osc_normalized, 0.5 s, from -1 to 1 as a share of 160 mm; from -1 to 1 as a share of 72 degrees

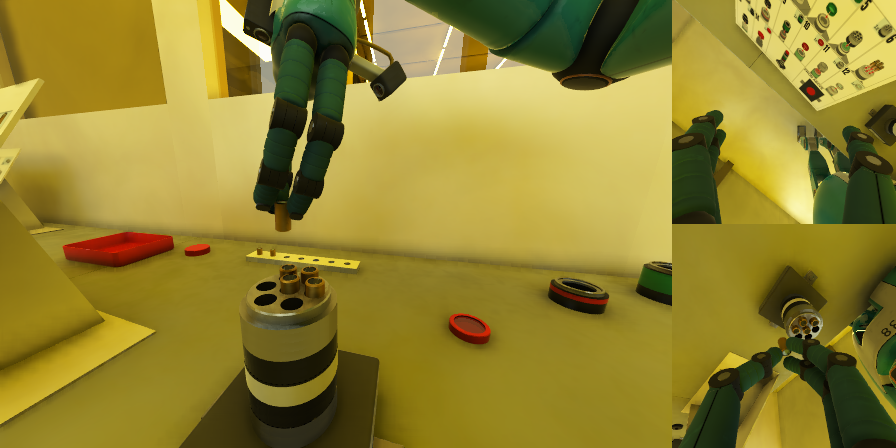R 361 -68 178, -13 27 -95, -99 -2 13, 1, tips 0 -10 146, 12 10 148, -12 6 146. L 361 329 307, 24 0 -97, 0 -100 0, 126, tips 0 75 145, 12 -74 147, -12 -74 147. Base. Camera 191 -38 192, 89 -39 -22, -40 -91 0

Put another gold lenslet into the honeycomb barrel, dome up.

[-0.335, 0.085, -0.091, 0.003, -0.003, 0.307, 1.00, 0.000, 0.000, 0.000, 0.000, 0.000, 0.000, 0.000, 0.000, 0.000, 0.000, 0.000, 0.000, 0.000, 0.000, 0.000, -1.00, 0.000, 0.000, 0.000, 0.000, 0.000, 0.000, 0.000, 0.000, 0.000, 0.000, 0.000, 0.000]
